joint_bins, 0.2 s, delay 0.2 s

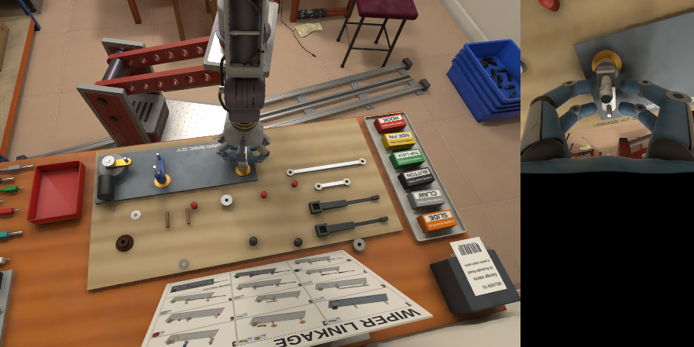R joints 82 29 129 0 22 94, 352 -416 828, 0 0 -100, -100 -9 0, 31, tips 18 -23 131, 18 24 130, -18 23 130, -18 -23 131. Torso joints 381. Base. Camera 405 -814 1508, 0 46 -89, 99 11 5

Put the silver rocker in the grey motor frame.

128 128 128 128 128 122 41 128 130 128 128 126 128 128 126 128 128 130 128 128 128 128 128
